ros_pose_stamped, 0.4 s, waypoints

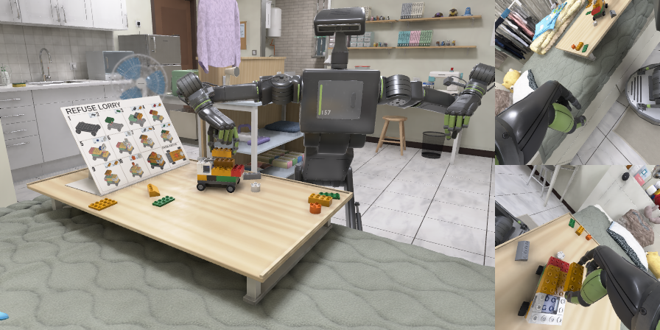R 404 -390 248, 0 -1 -100, 27 96 -1, 39, tips 15 10 124, 14 83 125, 6 46 62, -10 42 56, -22 42 51. L 234 358 275, -1 0 -100, -64 77 0, 6, tips 15 -32 125, 16 -62 125, 6 -43 75, -10 -40 66, -22 -39 60. Base. Camera 1476 -191 529, -95 -11 -29, -11 99 0
right_pose: {position: {x: 0.4043, y: -0.3895, z: 0.2480}, orientation: {x: -0.138, y: -0.990, z: 0.006, w: 0.001}}
right_gripper: {position: 0.0393}
right_thumb: {thumb_x: 0.0151, thumb_y: 0.0102, thumb_z: 0.1244}
right_index: {index_x: 0.0141, index_y: 0.0834, index_z: 0.1253}
right_middle: {middle_x: 0.0062, middle_y: 0.0455, middle_z: 0.0625}
right_ring: {ring_x: -0.0100, ring_y: 0.0424, ring_z: 0.0562}
right_little: {little_x: -0.0219, little_y: 0.0422, little_z: 0.0511}
left_pose: {position: {x: 0.2338, y: 0.3578, z: 0.2752}, orientation: {x: 0.343, y: -0.939, z: -0.001, w: 0.003}}
left_gripper: {position: 0.0059}
left_thumb: {thumb_x: 0.0147, thumb_y: -0.0317, thumb_z: 0.1246}
left_index: {index_x: 0.0156, index_y: -0.0617, index_z: 0.1251}
left_middle: {middle_x: 0.0063, middle_y: -0.0434, middle_z: 0.0748}
left_ring: {ring_x: -0.0100, ring_y: -0.0401, ring_z: 0.0664}
left_little: {little_x: -0.0216, little_y: -0.0388, little_z: 0.0601}
base: {forward: 0.0000, left: 0.0000, turn_left: 0.000}

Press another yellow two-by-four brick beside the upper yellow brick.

right_pose: {position: {x: 0.3948, y: -0.3915, z: 0.2349}, orientation: {x: -0.122, y: -0.992, z: 0.004, w: 0.005}}
right_gripper: {position: 0.0241}
right_thumb: {thumb_x: 0.0168, thumb_y: 0.0404, thumb_z: 0.1193}
right_index: {index_x: 0.0175, index_y: 0.0535, index_z: 0.1195}
right_middle: {middle_x: 0.0062, middle_y: 0.0452, middle_z: 0.0629}
right_ring: {ring_x: -0.0100, ring_y: 0.0426, ring_z: 0.0558}
right_little: {little_x: -0.0215, little_y: 0.0423, little_z: 0.0512}
left_pose: {position: {x: 0.2340, y: 0.3576, z: 0.2753}, orientation: {x: 0.343, y: -0.939, z: -0.001, w: 0.003}}
left_gripper: {position: 0.0061}
left_thumb: {thumb_x: 0.0145, thumb_y: -0.0320, thumb_z: 0.1246}
left_index: {index_x: 0.0155, index_y: -0.0627, index_z: 0.1252}
left_middle: {middle_x: 0.0062, middle_y: -0.0433, middle_z: 0.0749}
left_ring: {ring_x: -0.0098, ring_y: -0.0401, ring_z: 0.0660}
left_little: {little_x: -0.0214, little_y: -0.0388, little_z: 0.0602}
